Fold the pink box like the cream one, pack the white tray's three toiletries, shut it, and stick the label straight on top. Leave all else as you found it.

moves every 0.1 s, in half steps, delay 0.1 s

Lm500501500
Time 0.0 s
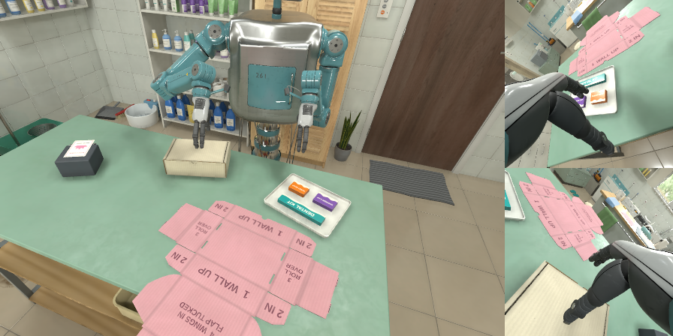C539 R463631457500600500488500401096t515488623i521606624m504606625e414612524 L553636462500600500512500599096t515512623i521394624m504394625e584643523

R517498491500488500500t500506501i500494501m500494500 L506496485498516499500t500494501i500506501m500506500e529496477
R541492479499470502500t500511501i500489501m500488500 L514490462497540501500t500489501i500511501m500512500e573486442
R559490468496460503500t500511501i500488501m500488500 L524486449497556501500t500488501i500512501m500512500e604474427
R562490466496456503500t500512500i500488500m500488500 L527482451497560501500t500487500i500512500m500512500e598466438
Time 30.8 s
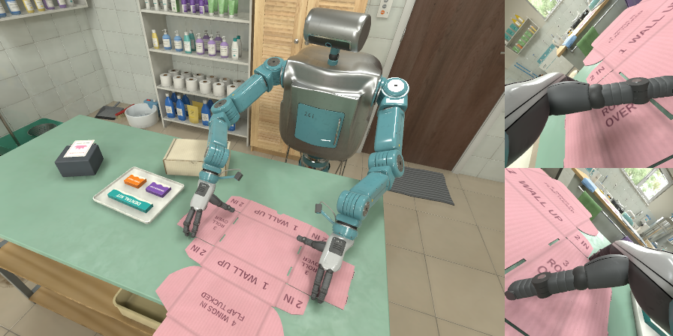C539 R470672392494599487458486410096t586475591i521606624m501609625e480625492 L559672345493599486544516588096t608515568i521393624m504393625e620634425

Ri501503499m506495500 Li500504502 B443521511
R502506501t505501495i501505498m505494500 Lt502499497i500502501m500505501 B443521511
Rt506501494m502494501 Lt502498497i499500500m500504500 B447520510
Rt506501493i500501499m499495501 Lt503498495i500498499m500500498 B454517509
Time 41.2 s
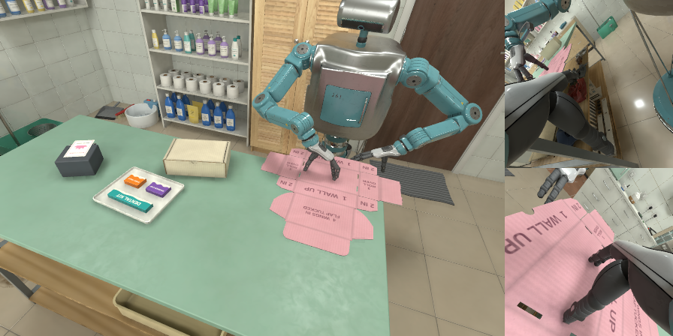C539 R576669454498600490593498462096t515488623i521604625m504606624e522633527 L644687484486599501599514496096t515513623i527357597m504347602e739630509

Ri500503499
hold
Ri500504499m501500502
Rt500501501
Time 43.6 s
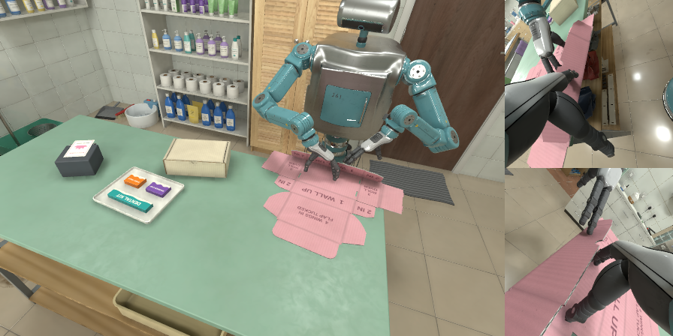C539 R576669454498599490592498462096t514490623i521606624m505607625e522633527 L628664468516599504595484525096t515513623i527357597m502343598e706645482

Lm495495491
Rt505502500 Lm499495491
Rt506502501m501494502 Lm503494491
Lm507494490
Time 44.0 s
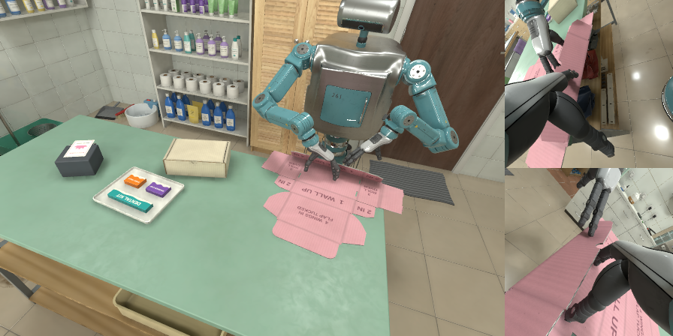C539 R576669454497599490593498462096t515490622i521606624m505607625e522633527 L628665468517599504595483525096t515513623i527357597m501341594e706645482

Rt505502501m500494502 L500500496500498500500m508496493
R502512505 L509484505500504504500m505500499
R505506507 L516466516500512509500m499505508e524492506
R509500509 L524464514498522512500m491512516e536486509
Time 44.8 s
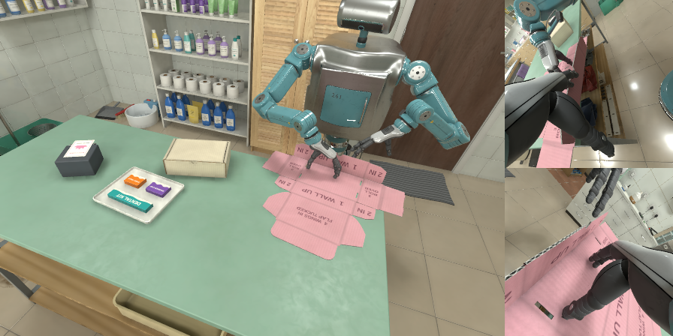C539 R579667456497600491592500462096t518490623i521606624m505601627e522633527 L635655469507600501600493507096t515513623i527357597m495357611e716640484

R507496513m499505499 L543456448500494496500m507490493
R507498513 L536474431500492496500m510487489
R506500515 L529492418502492497500m509491491
R505502516 L522506402502492497500m505496495
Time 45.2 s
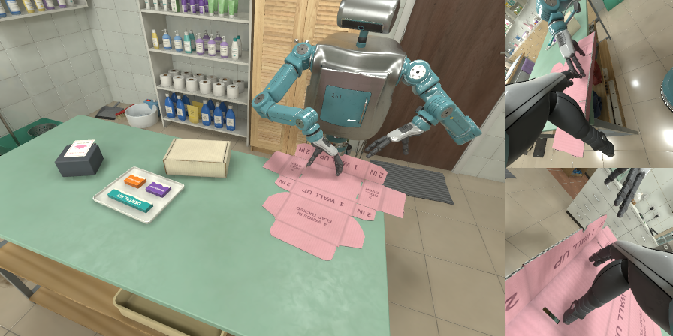C539 R581666459496600491593500462096t515488623i521606624m504606626e521633528 L644647456509600501599491511096t515513623i527357597m501350606e721632481

R505502516 L515512387499490497500m502494493
R506500517 L509520372499490497500
R507500520 L505528359497488496500m500496495
R507500520 L499540353497488496500m500500499
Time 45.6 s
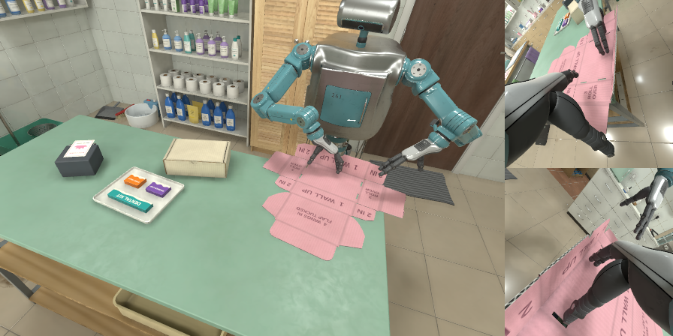C539 R582667463496600491592500462096t515488623i521606624m504606626e520634530 L647650431510599503598489518096t515513623i527357597m504345601e716630475

R507500520 L495548353499488497500m500502501
R506500515 L494542387498492499500m500501501
R503500506 L496522445497496498500
L499506486
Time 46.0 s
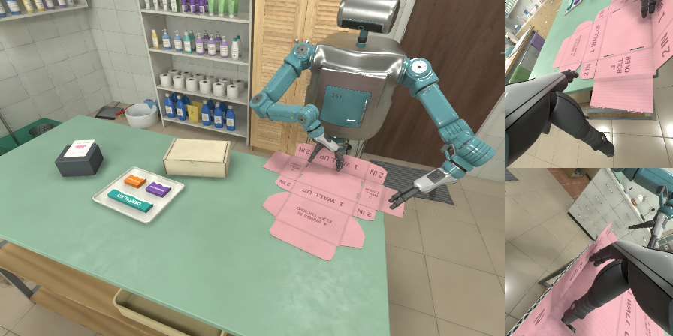C539 R583667466496600492592500462096t515488623i521606624m504606626e519635532 L647659405511599505596488524096t515513623i527357597m504346601e701628465

hold
hold
hold
R510502449500510500500 L493506521502492488500
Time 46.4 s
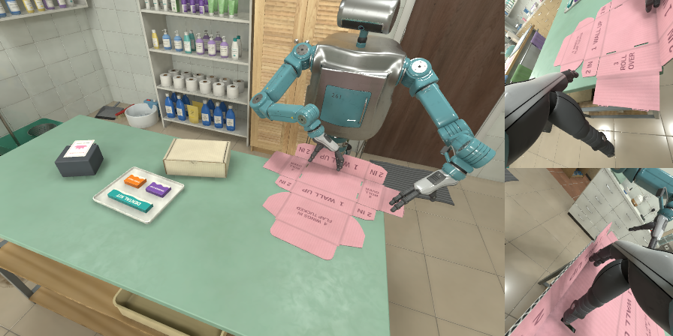C539 R583667466496600492592500462096t515488623i521606624m504606626e519635532 L647659404512599504596488525096t515513623i527357597m504346602e700627464

R519502401500522500500 L489512540505484478500
R518504402500522500500 L490518538506484481500
R512504433500516500500 L495520529505490487500
R505506466 L498524520504494493500
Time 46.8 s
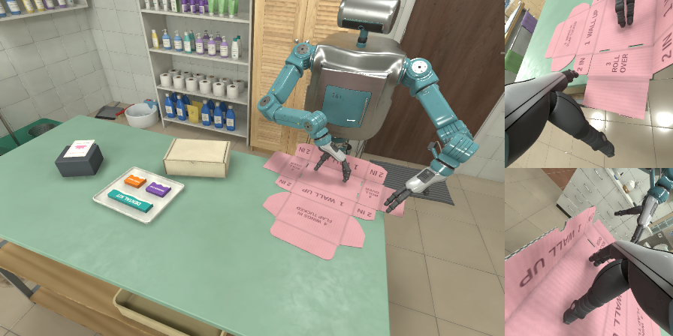C539 R586667450496600493587500451096t515488623i521606624m504606626e527633523 L646662411524597509591475533096t515513623i527357597m504346602e700629465

R501510487 L501530510502498497500
R499512497 L503530506
R500510500 L502524508
R498506503 L505514512500498500500
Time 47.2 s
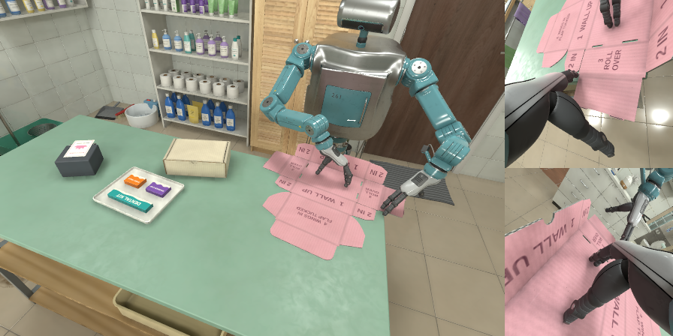C539 R587669447496600492586500449096t515488623i521606624m504606625e530633520 L646668414526596510590472534096t515513623i527357597m504346602e700631467

R497506505500496500500 L508504518500496500500
R499504506502492501500 L511502529500494500500m501502502
R501504510502490501500m501499500 L514502537500490500500m502503503
R502504513502488501500 L515502543500488500500m502504504
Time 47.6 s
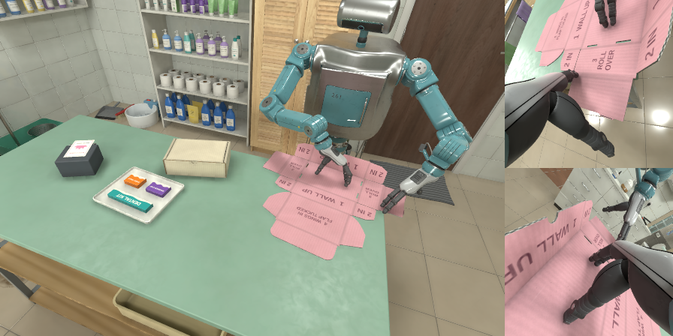C539 R587669448496600492588499452096t515488623i521606624m503607625e530633521 L648669419525596510589473538096t515513623i527357597m504346601e704633470

R499504513501488503500m501499500 L515500543503488499500m503505505
R498504512501488503500 L514500540503490499500m504504505
R499504511502488501500m500498501 L512502536501490498500m504503504
R498504508502492501500 L510502528501492498500m503501502
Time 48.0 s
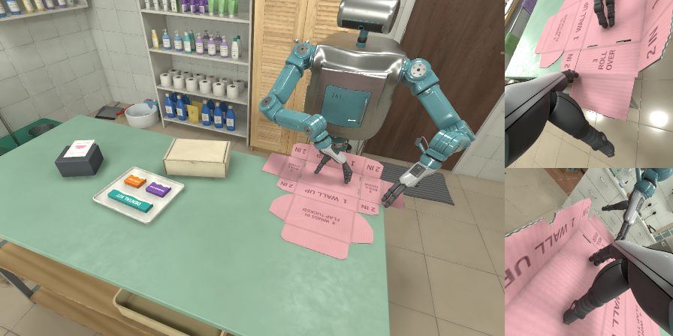C539 R587669450497600491592499460096t515488623i521606624m505607625e529633521 L651668428524596513585473546096t515513623i527357597m505348604e712634475

R497502505502496501500 L505496516503496499500m501500500
R498494503 L506472497m500499499
R499484502501498503500 L507450479m499499498
R500484500 L506460481500500500500m498499498
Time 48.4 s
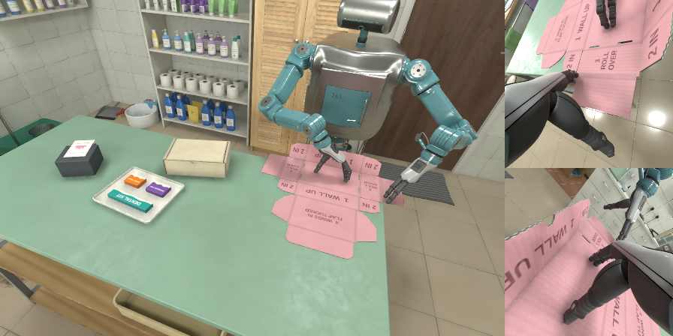C539 R587668451497600492593499463096t515488623i521606624m504606626e529633522 L652665429524596514583472548096t515513623i527357597m506347603e714634476

Rm500501500 L501486494
hold
hold
hold
R491500511506528494500 L499492470494518519500
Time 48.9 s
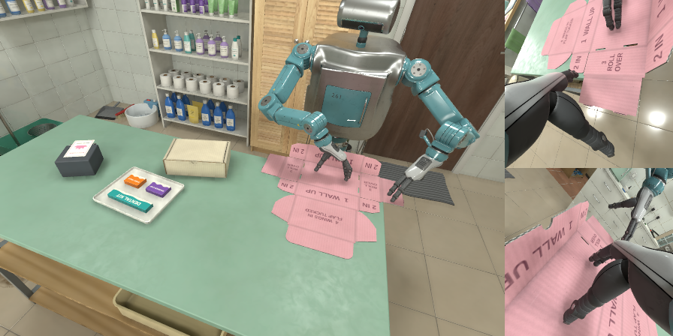C539 R587667451497600492593500463096t515488623i521606624m504606626e528632521 L653661428524596514583472548096t515513623i527357597m504347601e713632474

R483500523512556491500 L497484439489536537500
R481502526512560491500 L498484430488540542500
R486502524510550494500e480514532 L495486435488538539500
R493504521507534495500e485510524 L495488443487534536500
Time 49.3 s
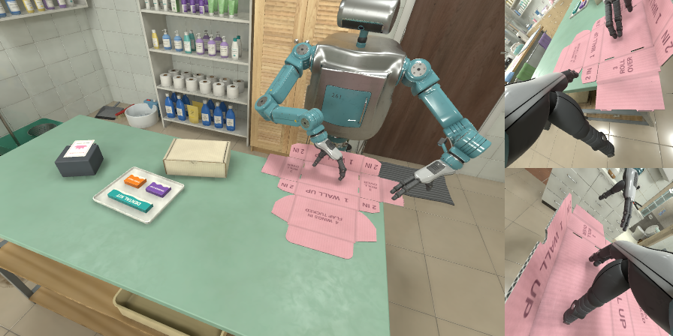C539 R584667456501600499575499433096t515488623i521606624m504606626e525635527 L651658416501600505596497528096t515513623i527357597m504347601e713631474

R498504520505522496500 L496492450490528531500
R502508517 L496496461493522521500
R503510515 L497496473494518515500
R503514511496500503500 L497498485495512509500
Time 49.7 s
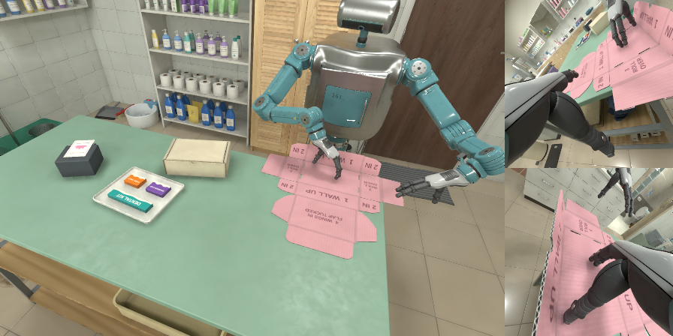C539 R583668460503600502564500424096t515488623i521606624m504606626e522638531 L650657406481598500598519508096t515513623i527357597m504347601e707631469

R502516505488500505500 L496500491498506503500
R502516505479500509500 L496504495499504502500
R502514508470500513500 L495506497
R503516511459500516500 L492506498500504500500
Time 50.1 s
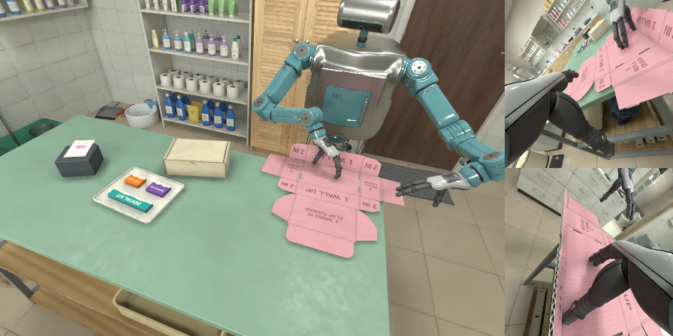C539 R584669461498599489564493424096t515487623i521606624m504606626e522640535 L649657404478597499597522502096t515513623i527357597m504347601e703630467

R503518511451500518500 L490506497502504501500
R501518510447500521500m499501499 L488508498501504503500
R501518510445498520500 L478510499500508504500
R501520507445498520500t501502501 L438514500501520507500
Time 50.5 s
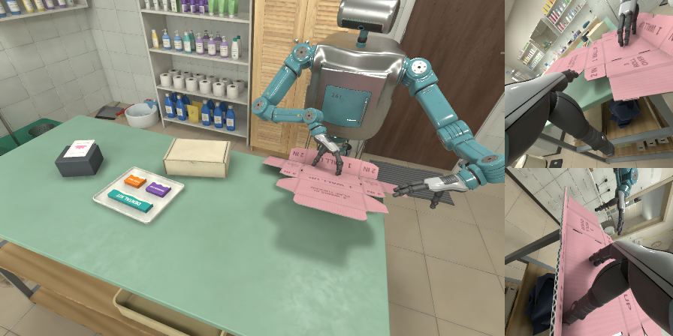C539 R584670462486588454566474430096t515487623i521606624m504606625e521647546 L646658404476597500597524499096t515513623i527357597m504347601e701630466

R500518504451500518500 L398518507501532510500
R497514501470500513500m500500501 L375518522503540511500
L383514533502540508500
Rt502502501 L427508524500526504500
